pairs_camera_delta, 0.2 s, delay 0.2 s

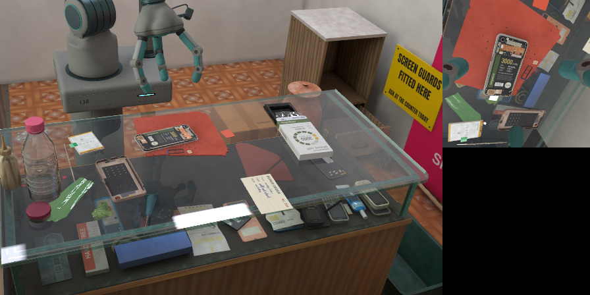R -128 -169 1256, 16 94 31, 27 26 -93, 120, tips 0 -74 179, 59 34 179, -59 33 179. Camera 734, 7 -82 -57

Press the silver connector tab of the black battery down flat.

position x=+14 y=+25 z=+26 rotation rx=-6.3 ry=-15.6 rz=-6.7 grip=+10 thumb thumb_x=+0 thumb_y=-1 thumb_z=+0 index index_x=+6 index_y=+4 index_z=+0 middle middle_x=-6 middle_y=+4 middle_z=+0
